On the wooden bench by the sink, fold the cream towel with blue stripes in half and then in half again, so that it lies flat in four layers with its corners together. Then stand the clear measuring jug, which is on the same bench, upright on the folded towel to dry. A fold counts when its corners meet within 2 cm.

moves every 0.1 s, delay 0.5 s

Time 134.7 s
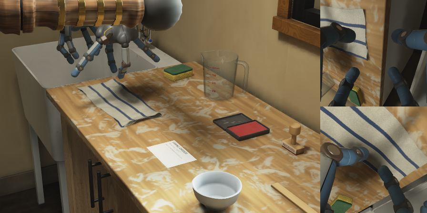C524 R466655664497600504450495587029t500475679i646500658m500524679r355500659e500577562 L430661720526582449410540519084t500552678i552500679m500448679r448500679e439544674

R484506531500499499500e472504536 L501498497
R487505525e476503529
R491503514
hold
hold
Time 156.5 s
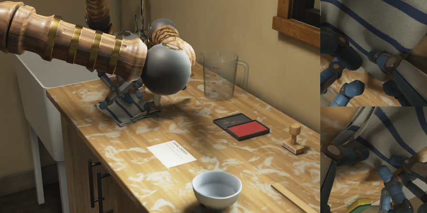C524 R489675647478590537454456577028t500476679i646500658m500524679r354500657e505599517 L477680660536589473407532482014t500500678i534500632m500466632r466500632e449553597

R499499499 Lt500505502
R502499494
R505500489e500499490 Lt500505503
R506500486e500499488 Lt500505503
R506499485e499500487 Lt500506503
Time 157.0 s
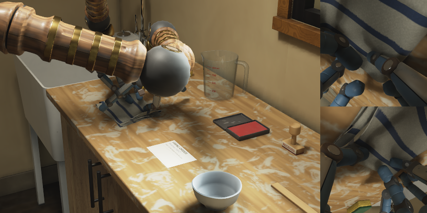C524 R489676647478590537454456577028t500476679i646500658m500524679r354500657e505600517 L477680660536589473407532482011t500497678i534500632m500466632r466500632e450553597

R506499486e498501487
R506499486e498501488
R506500486e498501488 Lt500506503
R506498486e498501489
R505494488e499498490 Lt500507504
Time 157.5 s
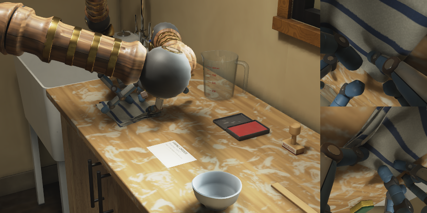C524 R491676643478590538454456577028t500476679i646500658m500524679r354500657e505600513 L477680660536589473407532482012t500498678i534500632m500466632r466500632e449553597

R504489490e501493493
R502486493
R502485494
R502484494 Lt500508504
R502485495
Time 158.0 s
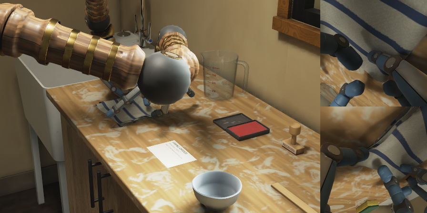C524 R496676635478590538454456577028t500476679i646500658m500524679r354500657e504600505 L477680660536589473407532482013t500499678i534500632m500466632r466500632e449553597

R500491497
hold
Lt500508504
hold
R499499501 L498500500t500509504
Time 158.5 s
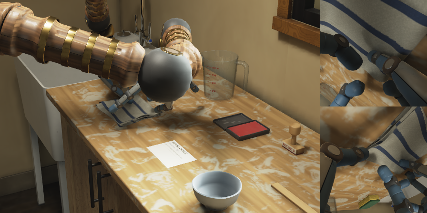C524 R498670631478590538454456577028t500476679i646500658m500524679r354500657e505596501 L477680660536589473407532482013t500499678i534500632m500466632r466500632e450553597

R499495501499502500500 L498492501
R500490501499503499500 L496482504e499487503
R500487501498503498500 L491472512t500503501e500483510
R500485502497504498500 L484469521498500500500t500495498e502483517
R500482503497505497500e506482508 L477476530496500499500t500493497e507491534
R501481503496506497500 L473486538493501498500e511500550
R502479504495507497500 L471490542493501498500t500497498e511506556
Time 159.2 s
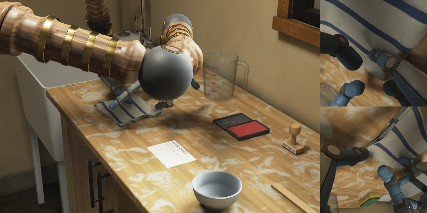C524 R499666630478590537455457578028t500476679i646500658m500524679r354500657e505594500 L477679660536589473407532482018t500504681i534500632m500466632r466500632e449552597

R504479504495507497500 L470491542493501498500e508507556
R505479504496506497500 L470491541493501498500e505507556
R505481505496506497500 L470491540494501499500e502509555
R506483506496507497500 L470491540494501499500e499508555
R507485508495507497500 L470491540494501498500e496510556
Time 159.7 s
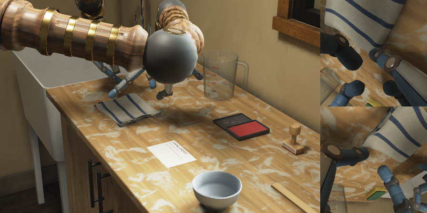C524 R500658630485593534460463584028t500476679i646500658m500524679r354500657e507585503 L467666672538587468407533481015t500501680i534500632m500466632r466500632e451545610

R508486509495507496500 L470492541494501498500e493509555
R509486509496507496500 L470492541494501499500e489510557
R510487509496507497500 L470491540494500499500e486509555
R510487509496507497500 L470491539494500498500e481502557
R510487509496506496500 L471491539494501498500e475494559
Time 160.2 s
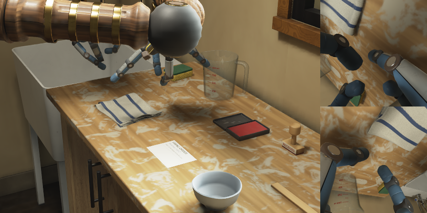C524 R504648633495596528470472591028t500476679i646500658m500524679r354500657e509574509 L450661693540581458408534479014t500500678i534500632m500466632r466500632e451548640

R509487508496506496500 L473491537495501498500e475500553
R505492504497504498500 L482494523497500499500e486506529
Le496503508
hold
R500500497
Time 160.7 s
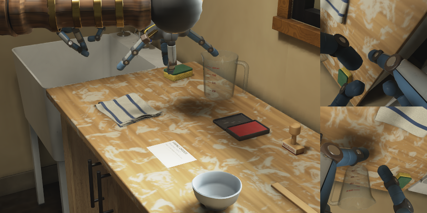C524 R509641638505598520481481596028t500476679i646500658m500524679r354500657e510565519 L433656714542574448409534476014t500500678i534500632m500466632r466500632e443551670

hold
hold
hold
L499500499
L500499498
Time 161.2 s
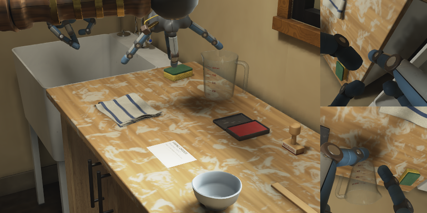C524 R512637641509598516486486598028t500476679i646500658m500524679r354500657e509561525 L425654725543571444410535474014t500500678i534500632m500466632r466500632e435550684

hold
hold
hold
R499499499t500496502i498500502m500504502r502500502
Rt500475507i490500508m500525507r510500508
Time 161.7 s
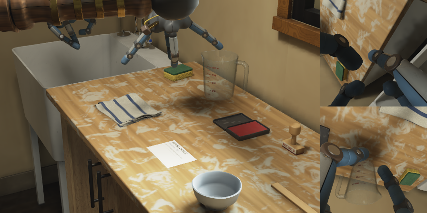C524 R512637641509598516486485598028t500476679i646500658m500524679r354500657e509561525 L425654725543571444410535474014t500500678i534500632m500466632r466500632e435550684

Rt500450509i477500516m500556508r523500516
Rt500435502i470500517m500572501r531500518
Rt500440494i473500514m500564494r527500515
Rt500461491r517500508
Rt500480494m500518494
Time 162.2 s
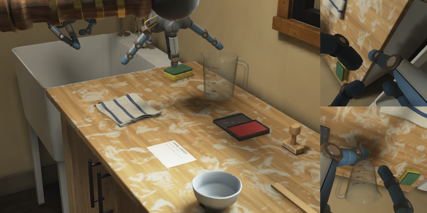C524 R512637641509598516486485598032t500474680i645500658m500525680r355500658e509561525 L426654724543571444410535474014t500500678i534500632m500466632r466500632e435550684

hold
hold
hold
hold
R512498509500501500500t500507500i494500500m500495500r506500500
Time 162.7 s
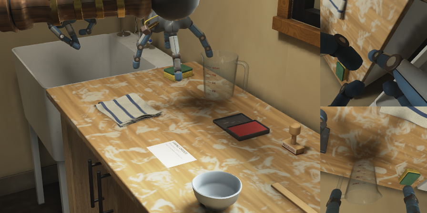C524 R512637641509598516486485598192t500394680i612500678m500606681r388500679e509561525 L426654724543571444410535475014t500500678i534500632m500466632r466500632e435550684

R524497519499501499500t500512500i488500500m500489500r512500500
R528497524499501499500t500511500i489500500m500488500r511500500e498502532
R528497524499502499500t500509499i489500499m500489499r511500499e497501533
R528496523t500506500i491500500m500491500r509500500e496501534
R528496522500502498500t500505500i496500500m500496500r504500500e495501535
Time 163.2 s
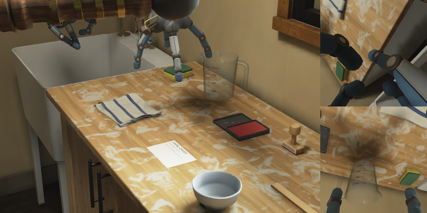C524 R513637641509598516486485598195t500390679i610500679m500609679r390500679e509561525 L426654724543571444410535475014t500500678i534500632m500466632r466500632e435550684

R528496522500502498500t500502500e493502535
R529497522500502498500t500499501i492500501m500492501r508500501e492503538
R529499522t500498500i498500500m500498500r502500500
R528500521t500503500i498500500
R524502517t500508500i493500500m500493500r506500500
